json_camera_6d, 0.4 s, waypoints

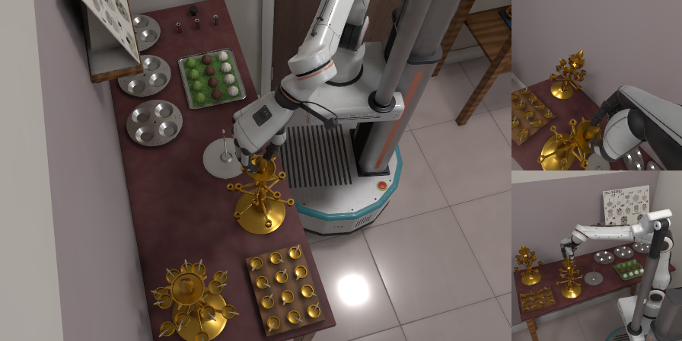R 10 -21 1201, 0 48 88, -89 41 -22, 11, tips 13 41 176, 28 85 178, 10 63 99, -14 59 87, -31 57 79. Base. Camera 1358, 0 -47 -88
{"arm": {"position": [0.010, -0.021, 1.201], "rotation": [0.464, 0.776, -0.428, -0.886, 0.407, -0.222], "gripper": 0.011, "thumb": [0.013, 0.041, 0.176], "index": [0.028, 0.085, 0.178], "middle": [0.010, 0.063, 0.099], "ring": [-0.014, 0.059, 0.087], "little": [-0.031, 0.057, 0.079]}, "base": [0.000, 0.000, 0.000]}

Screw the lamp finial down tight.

{"arm": {"position": [0.011, -0.021, 1.200], "rotation": [0.456, 0.781, -0.426, -0.890, 0.403, -0.215], "gripper": 0.015, "thumb": [0.021, 0.037, 0.177], "index": [0.022, 0.090, 0.178], "middle": [0.010, 0.063, 0.097], "ring": [-0.014, 0.059, 0.087], "little": [-0.030, 0.058, 0.078]}, "base": [0.000, 0.000, 0.000]}
